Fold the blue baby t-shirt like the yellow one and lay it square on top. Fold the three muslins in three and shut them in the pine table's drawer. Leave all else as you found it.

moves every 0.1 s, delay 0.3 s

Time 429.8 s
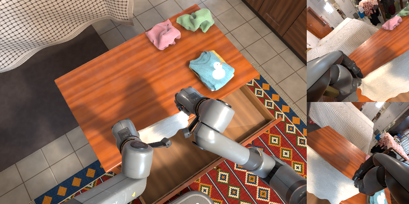C568 R526706321500600500450500587000t515546621i524554624m506556624r487550621e599716272 L482706297500600500550500413000t515454620i524443624m506444623r487448621e449600223

hold
hold
hold
hold
hold
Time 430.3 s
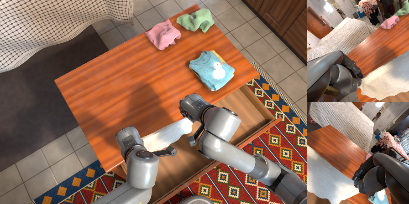C568 R528706318500600500451500587000t515546621i524554624m506556624r487550621e603716265 L484706293500600499550500413000t515454620i524443624m506444623r487448621e452600217

hold
hold
hold
hold
R501502498 L502502498
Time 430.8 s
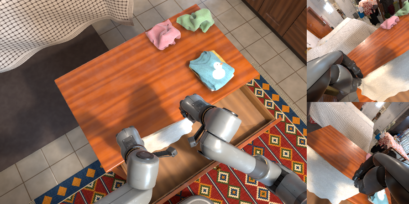C568 R528706318500600500450500587000t515546621i524554624m506556624r487550621e602716265 L484706293500600500550500413000t515454620i524443624m506444623r487448621e452600216

R502503497 L502504497e495505498
R503505496500499500500 L503506495e492508497
R504507494 L505507492500499499500e492508498
R506509491499499499500 L507509490e491511499
R507511490 L508510489499499500500e489514500
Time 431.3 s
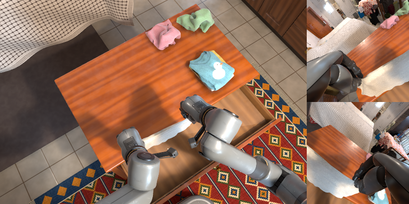C568 R529706317500600500450500587000t515546621i524554624m506556624r487550621e603716265 L485707292500600500550500413000t515454620i524443624m506444623r487448621e451601216

R507512490499499500500 L508512488499499500500
R507512491499499500500 L507513489
R507513490 L508513489499499499500
R507514490499499499500 L508513489
R507514491 L507514489
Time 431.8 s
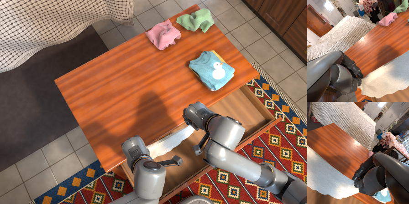C568 R532711312500600499449501586000t515546621i524554624m506556624r487550621e608717259 L489712286500600499551499414000t515454620i524443624m506444623r487448621e447608217

R506514491 L506515489
R505514491499499500500 L506514490499499499500
R505514491499499499500 L506515491e502504506
R506515490499500499500 L506515491499500499500
R506515490499500499500 L506515490
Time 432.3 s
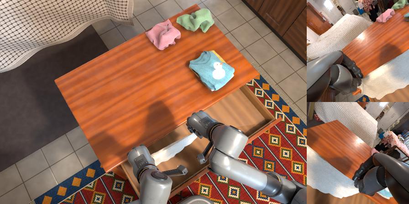C568 R535719307501600498448502585000t515547621i524554624m506556624r487550621e614718252 L492719280501600498552498415000t515454620i524443624m506444623r487448621e446613220

R506516490499500499500 L506516489499500500500
R506516490499500499500 L506517490498500499500
R505517491 L505517492e496515504
R504517493499500500500 L504517493e492520501
R503518495 L503517494499500500500e495518502
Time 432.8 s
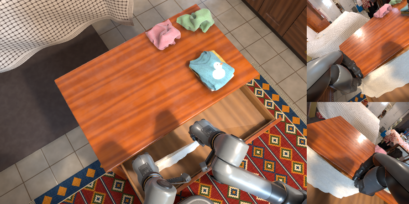C568 R539726301503600496448505585000t515547620i524554624m506556624r487550621e620718245 L496726274503600496552495415000t515454620i524443624m506444623r487448621e446618224

R502518497499500499500 L501518496
R502518498 L501518499e496518502
R501517500 L500518500e492522498
R500515500 L500515500
R500512499 L499512499
